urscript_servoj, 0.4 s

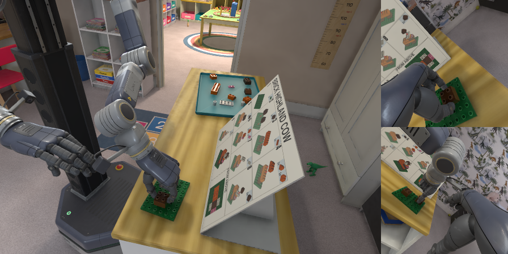R joints 107 87 -147 125 -76 -22 130, 345 -278 927, 43 8 -90, 85 30 44, 96, tips 15 -12 123, 21 106 124, 4 106 125, -13 107 122, -28 104 102. L joints -40 48 -30 41 -14 -73 77, 514 -178 821, 1 -1 -100, -98 -18 -1, 15, tips 16 -25 124, 16 -66 125, 7 -45 62, -11 -43 56, -22 -42 51. Torso joints 629. Base. Camera 717 -455 1311, -35 71 -61, 88 48 6
servoj([1.8677, 1.5185, -2.5605, 2.1863, -1.3229, -0.3823, 2.2605]) # right
rq_move(0) # right
set_thumb([0.015, -0.012, 0.123]) # right
set_index([0.021, 0.106, 0.124]) # right
set_middle([0.004, 0.106, 0.125]) # right
set_ring([-0.013, 0.107, 0.122]) # right
set_little([-0.028, 0.104, 0.102]) # right
servoj([-0.6955, 0.8363, -0.5253, 0.7157, -0.2487, -1.2770, 1.3400]) # left
rq_move(214) # left
set_thumb([0.016, -0.025, 0.124]) # left
set_index([0.016, -0.066, 0.125]) # left
set_middle([0.007, -0.045, 0.062]) # left
set_ring([-0.011, -0.043, 0.056]) # left
set_little([-0.022, -0.042, 0.051]) # left
set_torso([0.629])
set_base([0.000, 0.000, 0.0000])

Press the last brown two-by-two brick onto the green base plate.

servoj([-0.7067, 0.8421, -0.5316, 0.6734, -0.2510, -1.2583, 1.3317]) # left
rq_move(254) # left
set_thumb([0.018, -0.045, 0.118]) # left
set_index([0.019, -0.045, 0.118]) # left
set_ring([-0.010, -0.043, 0.056]) # left
set_little([-0.022, -0.041, 0.051]) # left
